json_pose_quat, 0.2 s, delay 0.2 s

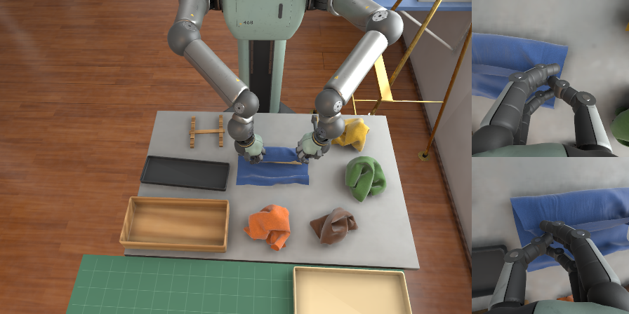R 595 -23 833, -21 17 -96, 6 99 16, 0, tips 0 -5 144, 23 -6 143, 0 11 148, -23 -6 143. L 591 162 835, -19 -16 -97, -2 99 -16, 0, tips 0 5 144, 23 4 143, 0 -12 148, -23 3 143. Base. Camera 1269 -16 1870, -54 -6 -84, -5 100 -4
{"right": {"position": [0.595, -0.023, 0.833], "rotation": [0.108, -0.019, -0.990, -0.083], "gripper": 0.000, "thumb": [0.000, -0.005, 0.144], "index": [0.023, -0.006, 0.143], "middle": [0.000, 0.011, 0.148], "ring": [-0.023, -0.006, 0.143]}, "left": {"position": [0.591, 0.162, 0.835], "rotation": [0.096, 0.001, -0.992, 0.083], "gripper": 0.000, "thumb": [0.000, 0.005, 0.144], "index": [0.023, 0.004, 0.143], "middle": [0.000, -0.012, 0.148], "ring": [-0.023, 0.003, 0.143]}, "base": [0.000, 0.000, 0.000]}

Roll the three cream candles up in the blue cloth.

{"right": {"position": [0.599, -0.022, 0.823], "rotation": [0.106, -0.019, -0.991, -0.083], "thumb": [0.000, 0.008, 0.137], "middle": [0.000, -0.003, 0.143]}, "left": {"position": [0.594, 0.162, 0.827], "rotation": [0.094, 0.002, -0.992, 0.083], "thumb": [0.000, -0.008, 0.137], "middle": [0.000, 0.002, 0.143], "ring": [-0.023, 0.004, 0.143]}}
